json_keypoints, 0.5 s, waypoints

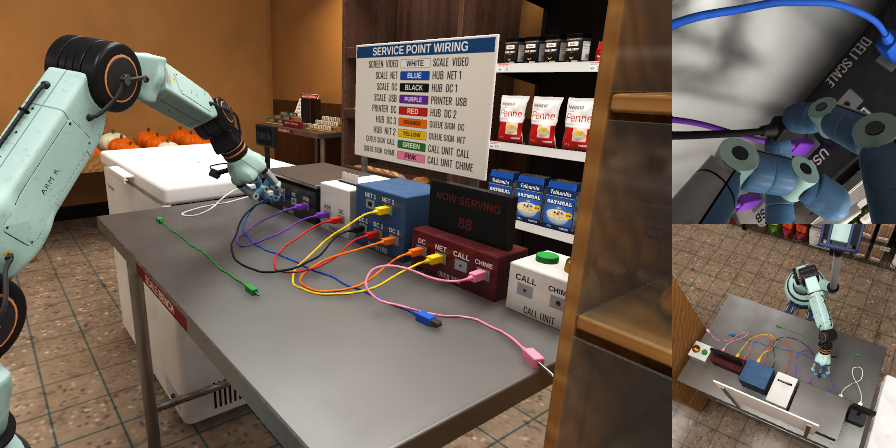R 614 332 862, 57 8 -82, 81 11 58, 19, tips 0 28 101, 11 2 142, -12 2 143. Base. Camera 31 -738 1153, 57 77 -28, 81 -59 1
{"arm": {"points": [545.2, 322.0, 960.1, 598.4, 330.1, 851.1, 629.5, 334.2, 873.4], "thumb": [0.0, 28.4, 101.4], "index": [11.4, 1.6, 142.5], "middle": [-11.7, 2.2, 143.2]}, "base": [0.0, 0.0, 0.000]}

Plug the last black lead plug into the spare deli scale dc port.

{"arm": {"points": [571.8, 331.9, 952.5, 632.1, 331.1, 848.1, 651.4, 330.7, 861.9], "thumb": [0.0, 28.4, 102.4], "index": [-7.2, -0.8, 131.9], "middle": [7.1, -1.4, 132.8]}, "base": [0.0, 0.1, 0.000]}
